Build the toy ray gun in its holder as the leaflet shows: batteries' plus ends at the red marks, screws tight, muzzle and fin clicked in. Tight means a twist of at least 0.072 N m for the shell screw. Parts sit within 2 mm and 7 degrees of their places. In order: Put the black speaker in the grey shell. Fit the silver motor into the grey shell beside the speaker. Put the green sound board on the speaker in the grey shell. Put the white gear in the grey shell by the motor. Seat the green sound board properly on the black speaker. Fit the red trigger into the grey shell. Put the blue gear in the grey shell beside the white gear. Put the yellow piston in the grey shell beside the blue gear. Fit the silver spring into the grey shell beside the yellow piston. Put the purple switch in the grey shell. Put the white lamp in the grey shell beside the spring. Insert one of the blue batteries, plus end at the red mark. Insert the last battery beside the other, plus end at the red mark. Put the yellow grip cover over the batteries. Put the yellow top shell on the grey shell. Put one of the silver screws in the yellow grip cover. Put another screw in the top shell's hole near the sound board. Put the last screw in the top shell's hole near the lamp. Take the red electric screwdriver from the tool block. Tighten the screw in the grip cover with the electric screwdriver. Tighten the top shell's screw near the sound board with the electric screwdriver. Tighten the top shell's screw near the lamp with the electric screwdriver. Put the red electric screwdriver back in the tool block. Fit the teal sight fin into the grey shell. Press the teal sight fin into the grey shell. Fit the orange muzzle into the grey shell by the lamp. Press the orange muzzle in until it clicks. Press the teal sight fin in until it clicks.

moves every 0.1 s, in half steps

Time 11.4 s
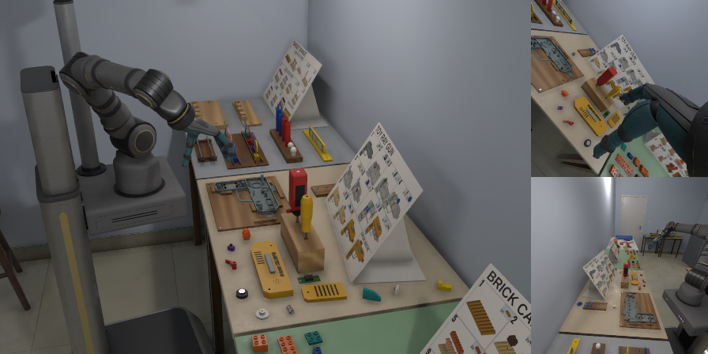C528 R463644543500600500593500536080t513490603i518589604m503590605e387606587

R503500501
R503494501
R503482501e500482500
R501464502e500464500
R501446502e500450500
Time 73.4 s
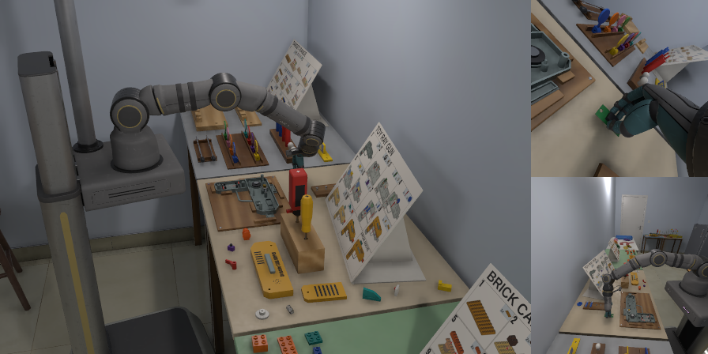C528 R525718670500600500478500598009t513527604i520549605m505549606e469633628

R442434481
R420434474
R402446469501502502500e454380475
R390466466
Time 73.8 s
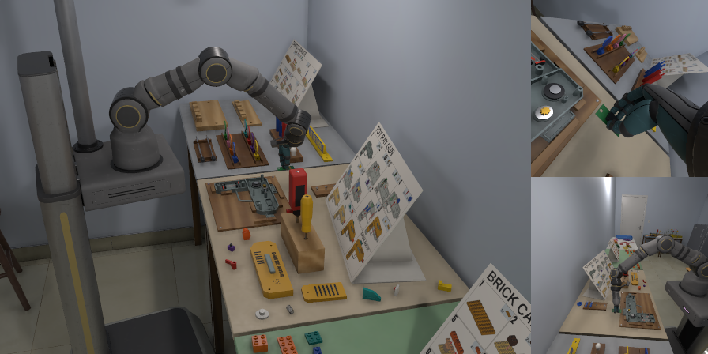C528 R512708666501600500479500598009t513527604i520549605m505549606e464613624

R389496464
R392520465499502503500
R405532470
R424532477
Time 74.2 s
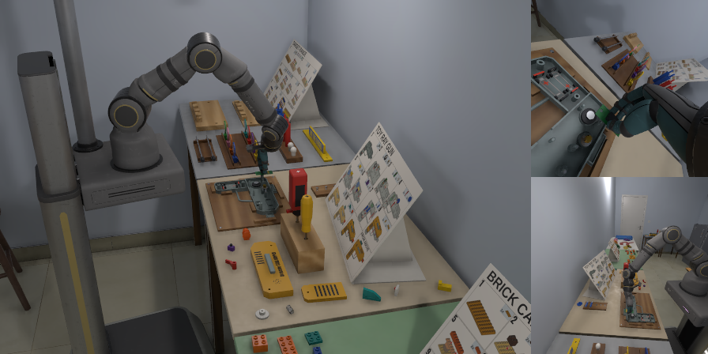C528 R495711660500600500480500598009t513527604i520549605m505549606e458603620

R452522486
R476512492500500500500
hold
R499500498
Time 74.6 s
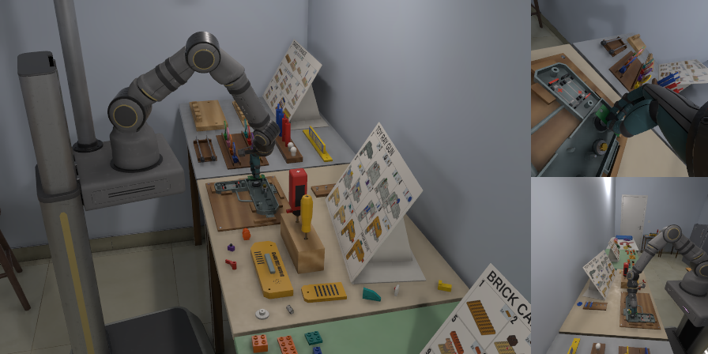C528 R491713659500600500480500598009t513527604i520549605m505549606e457602617

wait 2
R501508502502498499500
R502516503504496495500
R501522502
R501520502
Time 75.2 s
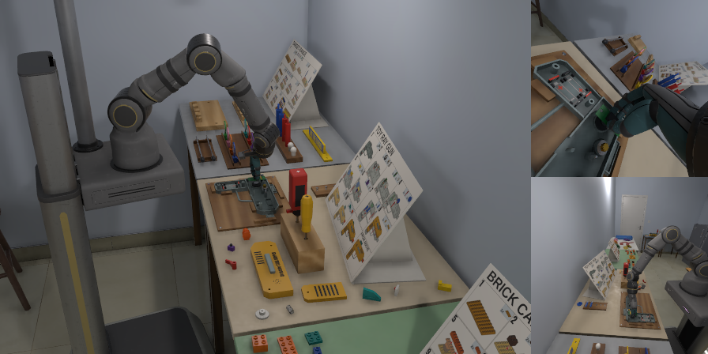C528 R491715659502600502478499598009t513527604i520549605m505549606e459603617

R500514500
R500508500
hold
hold
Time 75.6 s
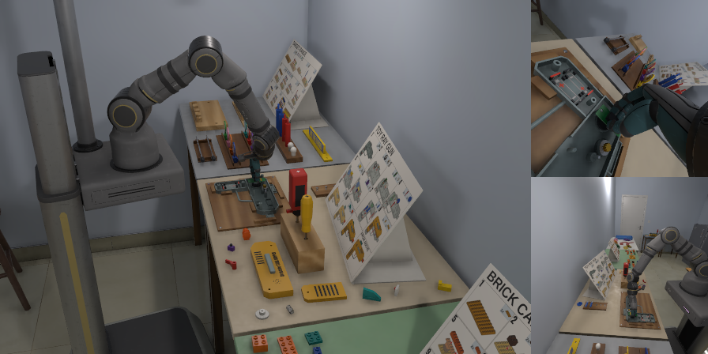C528 R491716660502600502478498598009t513527604i520549605m505549605e459604616

R503504501
hold
hold
R501502502
R500502500
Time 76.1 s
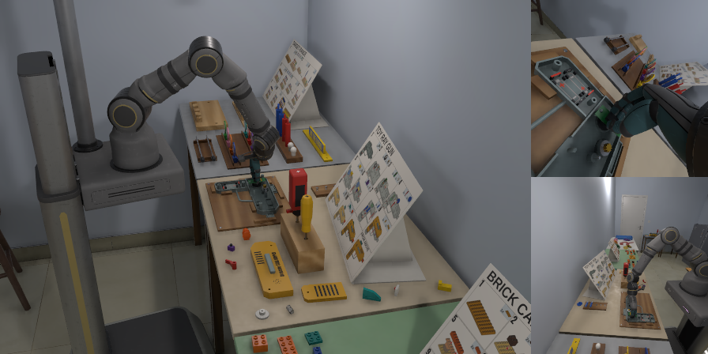C528 R491716660503600502478499598009t513527604i520549605m505548605e459605616

hold
R499502498
hold
R501502497
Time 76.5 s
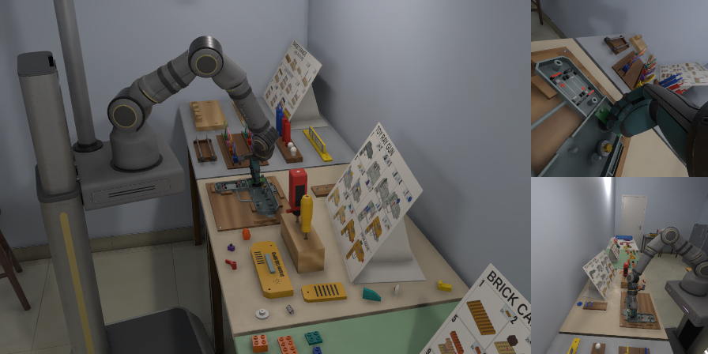C528 R491717660503600502478499598009t513527604i520550605m505548605e459604616

hold
R503502498
hold
R504502499
hold
R503502501
R502502499
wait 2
R502504499t499511497i499494498m500496499
R502506499t499508498i499496499m500497499
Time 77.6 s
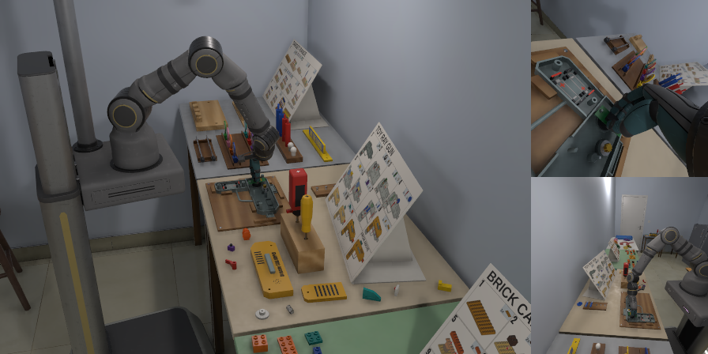C528 R491717660503600502478498598009t513527604i520549605m505548605e459605616

Rt500503500i500499500m500499500
R502506499t500499500i500501500m500501500
R502506499t500499500i500501500m500502500
Rt500498500i500502500
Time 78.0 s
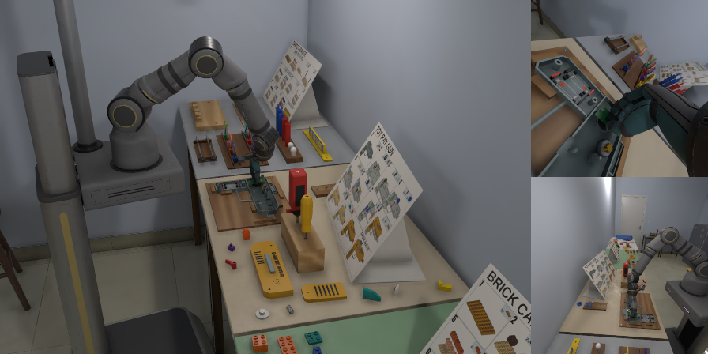C528 R491717660503600502478498598012t513525605i520551606m505549604e460605616

Rt500497500i500503500m500503501
Rt500496500i500504500m500505502
Rt500495500m500506502
Rm500506502
